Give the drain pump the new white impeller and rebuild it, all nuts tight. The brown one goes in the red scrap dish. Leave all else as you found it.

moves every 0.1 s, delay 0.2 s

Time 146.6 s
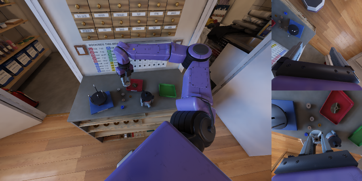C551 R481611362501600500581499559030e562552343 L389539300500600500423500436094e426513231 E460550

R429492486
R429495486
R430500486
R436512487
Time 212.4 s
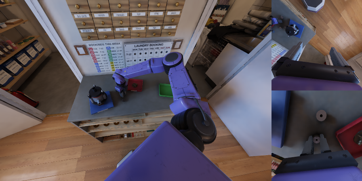C551 R473656369500600500554500584023e546565349 L389539300500600500423500436094e426513231 E460550

R500494500
R500488500
R500479500
R500472499500496500500
R499465499500477500500
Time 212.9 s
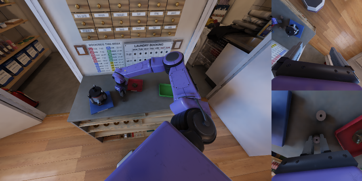C551 R474653369500600500554500584023e547564348 L389539300500600500423500436094e426513231 E460550

R498459498500454500500
R495453497500437500500
R491449494500431500500
R485448491500430500500
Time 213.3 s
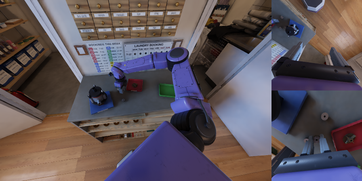C551 R473641369500600500524500597023e549559347 L389539300500600500423500436094e426513231 E460550

R480450487500430500500
R474454484500430499500
R469459481500430499500
R463465477500430500500
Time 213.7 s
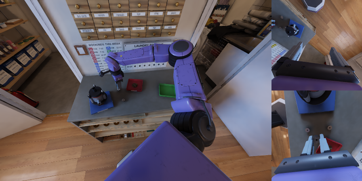C551 R468623365500600500444500583023e548550345 L389539300500600500423500436094e426513231 E460550

R460472475500430500500
R459481473499430500500
R461489475500430500500
R466500479500430500500
